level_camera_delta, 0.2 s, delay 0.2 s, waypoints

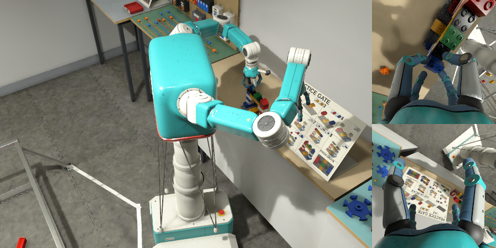R 344 967 1142, -1 100 0, -28 0 96, 126, tips 0 -73 123, 72 0 123, 0 72 123, -72 0 123. L 276 1235 1640, 7 100 1, 21 0 -98, 48, tips 0 31 123, 20 0 121, 0 -30 123, -20 0 121. Base. Camera 1375, -3 67 74, 100 5 0

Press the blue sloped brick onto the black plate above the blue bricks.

R500500500500500500500t500500500i500500500r500500500 L500508501499494504501t500500500i487500494m500500500r514500494 B500500500
